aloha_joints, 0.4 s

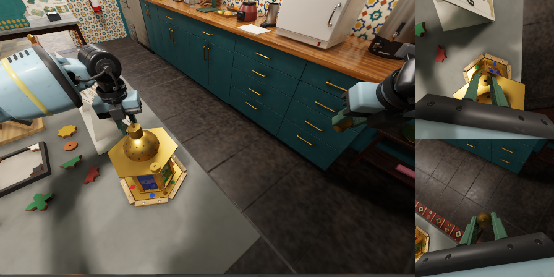R joints 145 67 -111 125 -100 79 67, 480 -327 283, 46 -8 -88, -17 -99 0, 29. L joints 111 40 -87 85 -91 92 60, 563 244 174, 0 0 -100, 26 -97 0, 25. Torso joints 442. Base. Head 0 47. Camera 172 0 554, 68 0 -73, 0 -100 0
[1.932, 0.693, -1.511, 1.487, -1.596, 1.609, 1.054, 0.22, 2.539, 1.176, -1.936, 2.184, -1.743, 1.387, 1.178, 0.26, 0.442, 0.000, 0.000, 0.000, -0.001, 0.822]

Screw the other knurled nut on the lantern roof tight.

[1.926, 0.687, -1.502, 1.482, -1.603, 1.613, 0.147, 0.00, 2.539, 1.178, -1.936, 2.183, -1.744, 1.386, 1.176, 0.00, 0.442, 0.000, 0.000, 0.000, -0.001, 0.821]
